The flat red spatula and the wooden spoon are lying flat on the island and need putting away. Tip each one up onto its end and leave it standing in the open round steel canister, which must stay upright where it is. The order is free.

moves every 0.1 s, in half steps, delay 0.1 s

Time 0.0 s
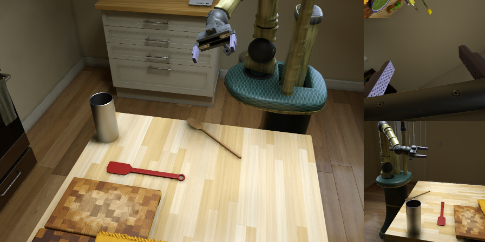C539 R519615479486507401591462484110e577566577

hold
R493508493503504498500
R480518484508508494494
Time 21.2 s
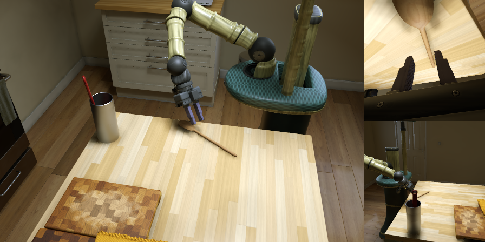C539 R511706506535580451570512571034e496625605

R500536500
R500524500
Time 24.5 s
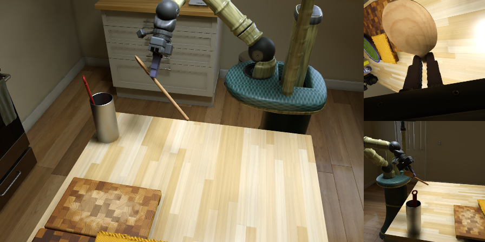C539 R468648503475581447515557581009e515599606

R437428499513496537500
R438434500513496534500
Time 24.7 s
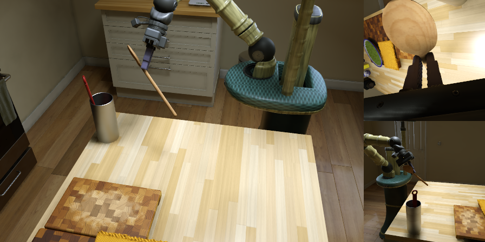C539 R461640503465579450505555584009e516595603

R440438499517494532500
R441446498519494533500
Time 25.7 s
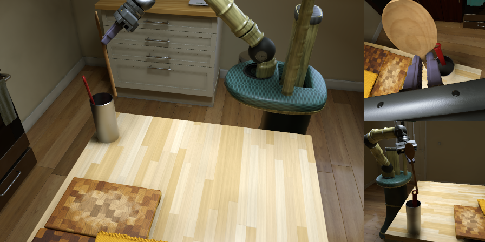C539 R430616503429563469470513595009e515593585

R480498499512496511500
R489500502504498507500
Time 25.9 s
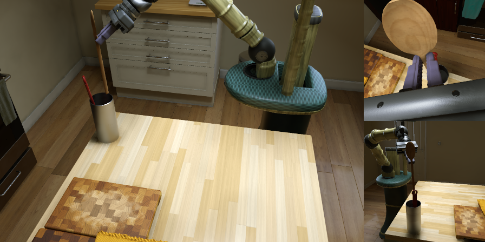C539 R426615503425560472467503595009e514594583

hold
hold
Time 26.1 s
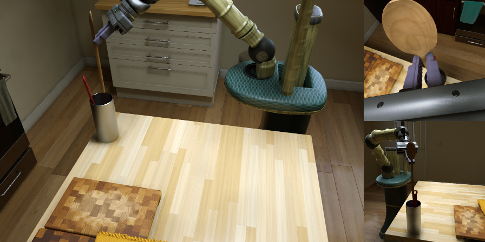C539 R425615503424559473466500594009e514594582

R503498501
hold
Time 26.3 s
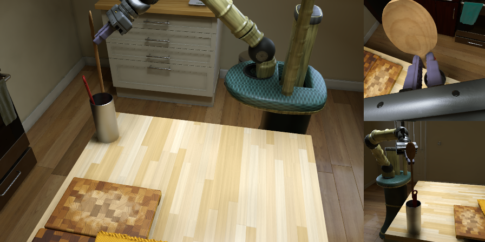C539 R425615503424559473467500594009e514594583

R504498499
R502508499502500499500
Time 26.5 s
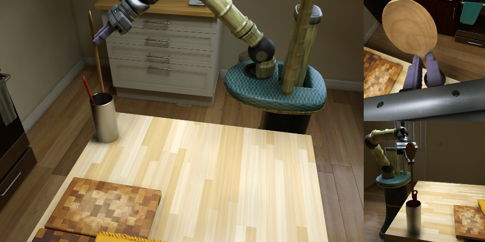C539 R425615503424559473466500594009e514594583

R494530499
R490552499503500498500
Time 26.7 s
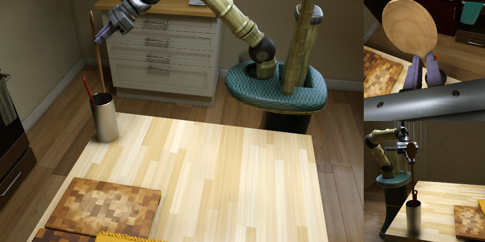C539 R426616502424559473466500594009e514594582

R493564500
R500576500
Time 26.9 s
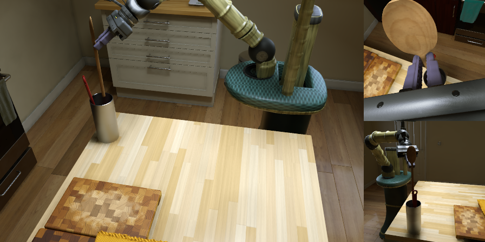C539 R424621503424560474466499594009e513596583

R503586501
R508592502498498504500
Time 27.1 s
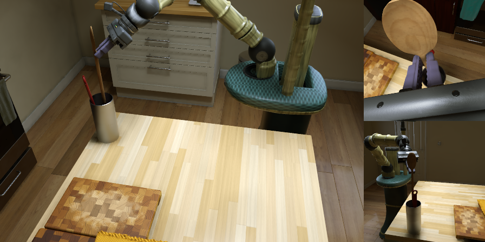C539 R424630503424560474466499594009e511597584

R516594502497498507500
R521588506497500509500
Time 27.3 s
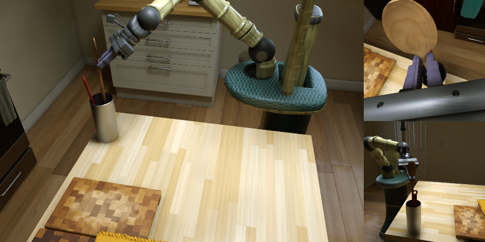C539 R424640503424559473466499594009e510598585

R521586503497500509500e483520511
R516576502497500507500
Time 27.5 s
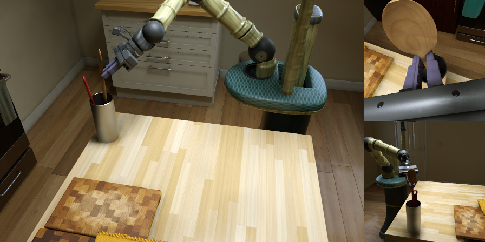C539 R426650504421555473466499594009e510599586

R512560504498500504500
R510540501498500504500
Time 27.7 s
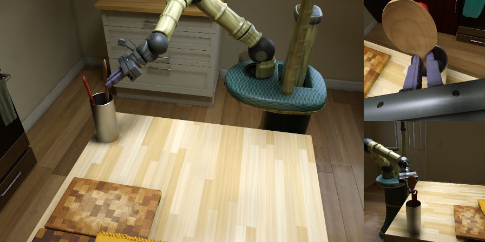C539 R428659504420553472466499594009e507602588

R503530498
R499518498
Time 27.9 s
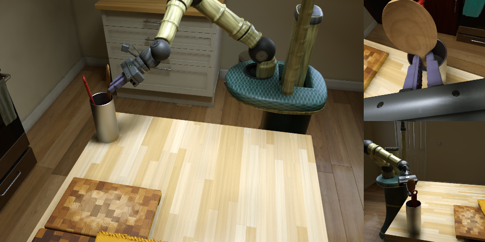C539 R429664504419551472466499594009e505605588

R502506499
hold
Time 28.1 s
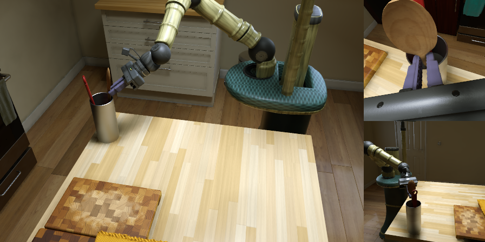C539 R429666504419551472466499594009e504606588

hold
hold
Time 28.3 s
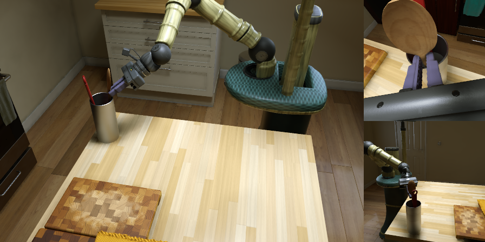C539 R429666504419551472466499594009e504606588

R498500501500500500540
R499500503500500500540
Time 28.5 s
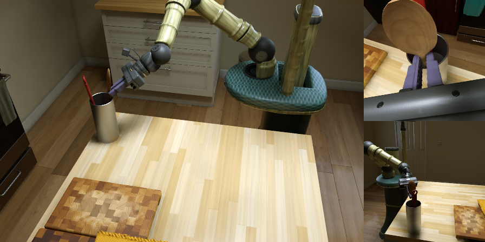C539 R429666504419551471466499594009e504606588

R503498501500500500537
R503496501
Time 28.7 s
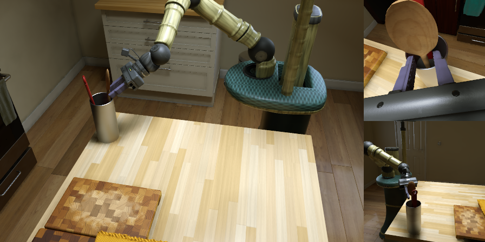C539 R429667504419551471466499594041e504606588

hold
hold
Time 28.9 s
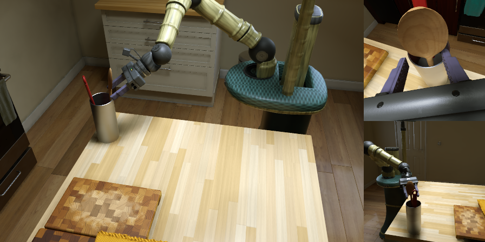C539 R429666503419551471466499594057e504606588

R507494507
R522484512
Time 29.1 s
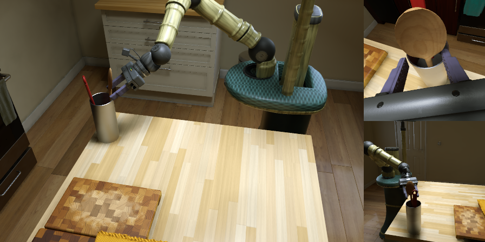C539 R429666504419551471466499594057e504606588

R540468514500500500510e527468518
R555454519e542454523
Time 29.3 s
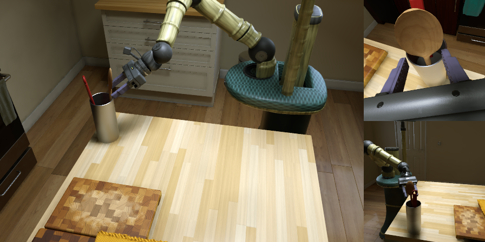C539 R431665505419551471466499594057e506604589

R564444520500500500540e555442521
R565436522500500500539e565436519
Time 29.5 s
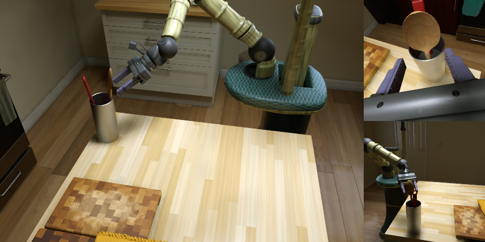C539 R437660507419551472466499594067e510599592

R560434518500500500523e570440516
R553436515e571446513
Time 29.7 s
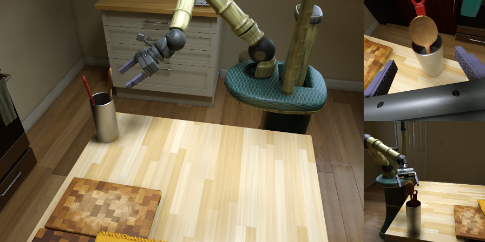C539 R444653510419551471466499594106e517592594

R545444513
R533460510
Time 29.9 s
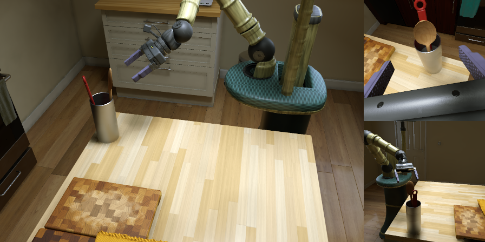C539 R449646512419551472467499594110e525586595

R515478504
R504490499
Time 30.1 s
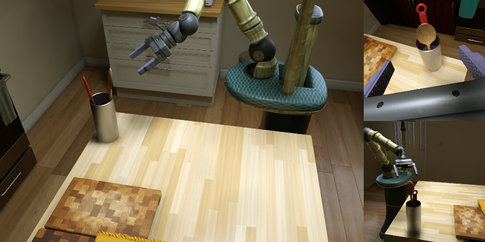C539 R454641513419551472467499594110e531582596

hold
hold
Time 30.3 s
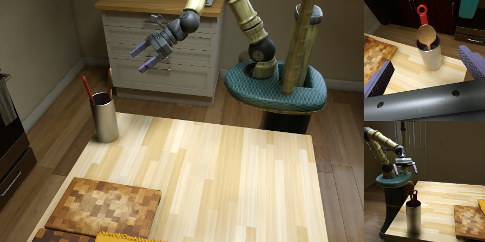C539 R454640513419551471466499594110e532581596

hold
hold
